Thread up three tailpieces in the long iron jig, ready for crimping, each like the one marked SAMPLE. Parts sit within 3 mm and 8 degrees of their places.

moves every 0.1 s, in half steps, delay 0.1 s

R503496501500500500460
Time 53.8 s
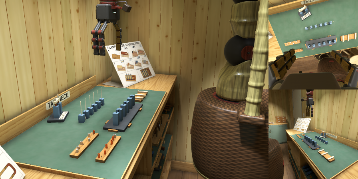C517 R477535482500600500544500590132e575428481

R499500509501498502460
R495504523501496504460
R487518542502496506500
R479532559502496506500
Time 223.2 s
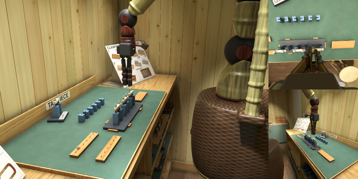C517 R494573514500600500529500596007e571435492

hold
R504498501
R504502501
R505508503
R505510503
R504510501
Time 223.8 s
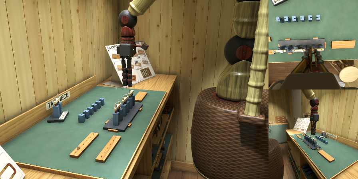C517 R494574515500600500528500596007e571435492

R503508501
R503508501
R503508501
R504510501
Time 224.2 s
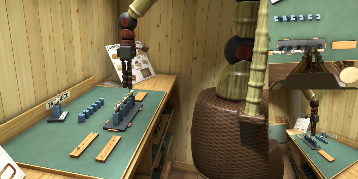C517 R494576515500600500528500596007e569436492

R504510501
R503510501
R503508501
R503508501
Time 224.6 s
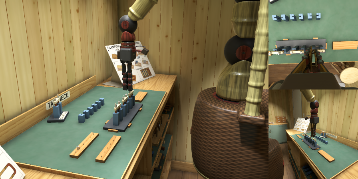C517 R494579515500600500528500596007e568437493

R503506501
R503502501500500500510
R502498499500500500509
hold
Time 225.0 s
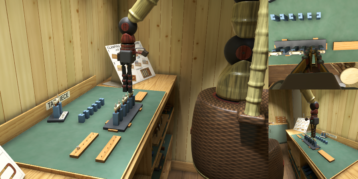C517 R494581515500600500528500596007e567438493

hold
hold
hold
hold
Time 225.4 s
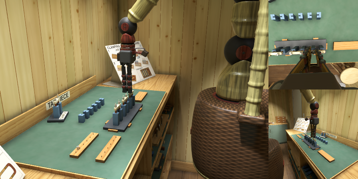C517 R494581515500600500528500596016e567438493

hold
R503482501
R501466497
R493456477
R482462451
R467472425
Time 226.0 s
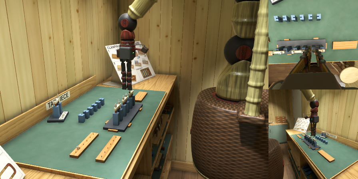C517 R493576513500600500529500596016e569436492

R457484409
R454494399
R454498397
R456502397
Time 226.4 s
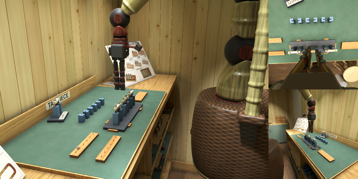C517 R486572498500600501529499596016e566436486

R456502399
R456506399
R456508399
R454512397
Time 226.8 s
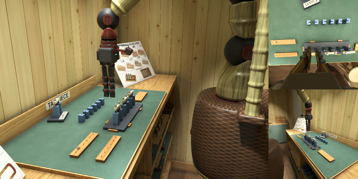C517 R476573475500600501529499596016e559439478

R454514397
R454516399
R457516401
R457520401
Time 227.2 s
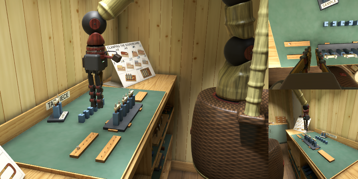C517 R467576456500600501529499596016e549445470

R455526401
R457538407
R461546414
R472556435
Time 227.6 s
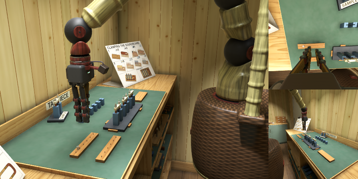C517 R456582434500600501529499596016e540453459

R482558458
R494550483
R500532494
R503514501
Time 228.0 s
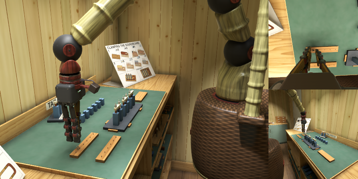C517 R452594423500600501529499596016e532462453

R503504501498500501500
hold
R503498501
hold
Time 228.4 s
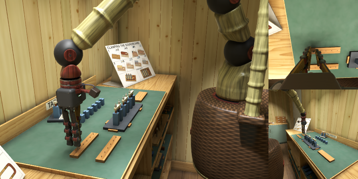C517 R452596423500600500528500596016e531464453

hold
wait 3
R503504501
R503510501
R503516501
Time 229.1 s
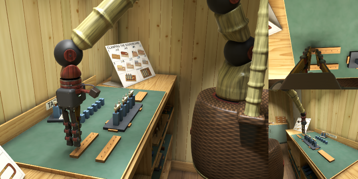C517 R452596423500600500529500596016e531464453

R501512502
R503506501
hold
R504496501
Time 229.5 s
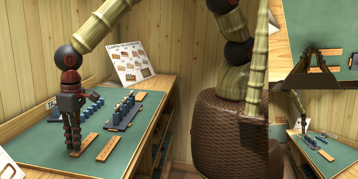C517 R451600423500600500529500596016e530466452

R503496501500498500484
R503498501
R503498501500500500500
hold
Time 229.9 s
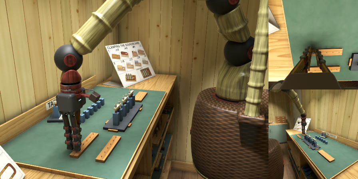C517 R452600423500600500528500596016e530466452

hold
hold
hold
hold
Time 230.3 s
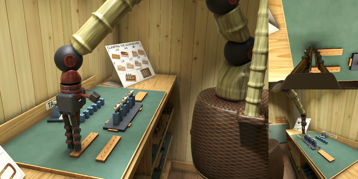C517 R452600423500600500528500596008e530466452

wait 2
R503478501
R506458504
R511430520
R522418541
